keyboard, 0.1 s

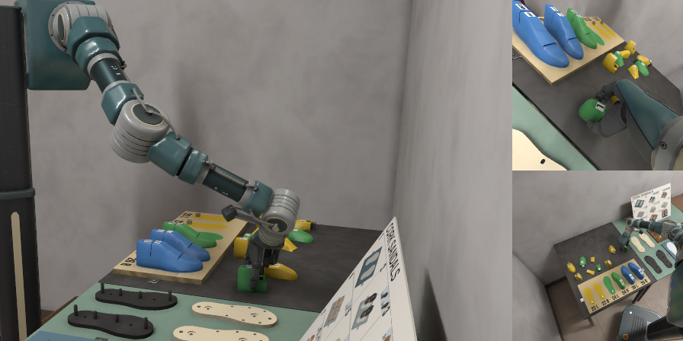R 7 483 1078, -15 99 -1, -8 0 100, 35, tips 15 22 124, 24 70 126, 6 72 125, -10 40 65, -21 39 58. Base. Camera 511, 1 21 98, 100 -4 0

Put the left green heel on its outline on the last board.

> r3 x16 thumb 0 3 -2 index 0 -2 -1 middle 0 -2 -1 ring 0 0 -1 little 0 0 -1
